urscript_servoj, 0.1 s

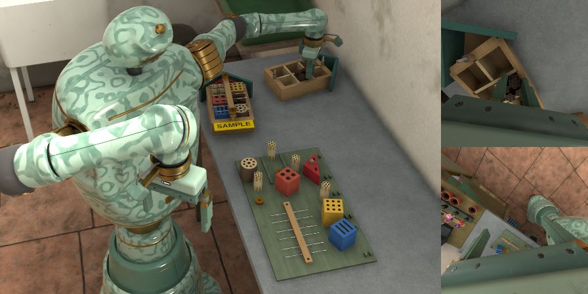R joints 148 41 -113 87 -103 135 -113, 440 -261 456, -1 0 -100, -96 -26 1, 110. L joints 124 121 -111 69 110 -106 3, 109 760 78, 0 0 -100, 32 -95 0, 29. Torso joints 348. Base. Camera 968 -748 1262, -48 57 -67, 77 64 -2
servoj([2.5863, 0.7236, -1.9685, 1.5099, -1.8030, 2.3526, -1.9722]) # right
rq_move(0) # right
servoj([2.1583, 2.1114, -1.9396, 1.2035, 1.9138, -1.8520, 0.0551]) # left
rq_move(188) # left
set_torso([0.348])
set_base([0.000, 0.000, 0.0000])

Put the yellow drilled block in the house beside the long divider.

servoj([2.1079, 2.1144, -1.8541, 1.2581, 1.9610, -1.9321, 0.1258]) # left
set_base([0.000, 0.000, 0.0003])
